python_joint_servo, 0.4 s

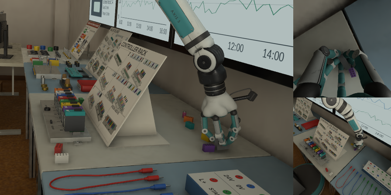R joints 31 103 37 20 23 121, 686 -330 814, 34 -4 -94, -93 -19 -32, 22, tips 0 -19 145, 14 -1 146, 14 14 144, -14 14 144, -13 -1 146. Torso joints 983. Base. Camera 124 -1185 1160, 32 92 -24, 95 -31 9
arm.servo_j([0.535, 1.791, 0.649, 0.355, 0.402, 2.112])
arm.gripper.move(0.022)
arm.move_thumb(0.000, -0.019, 0.145)
arm.move_index(0.014, -0.001, 0.146)
arm.move_middle(0.014, 0.014, 0.144)
arm.move_ring(-0.014, 0.014, 0.144)
arm.move_little(-0.013, -0.001, 0.146)
torso.move(0.983)
base.move(0.000, 0.000, 0.000)

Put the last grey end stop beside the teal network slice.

arm.servo_j([0.535, 1.712, 0.755, 0.378, 0.377, 2.086])
arm.gripper.move(0.007)
arm.move_thumb(0.000, -0.011, 0.141)
arm.move_index(-0.004, -0.002, 0.135)
arm.move_middle(0.003, 0.007, 0.138)
arm.move_ring(-0.003, 0.009, 0.139)
arm.move_little(0.006, -0.002, 0.135)
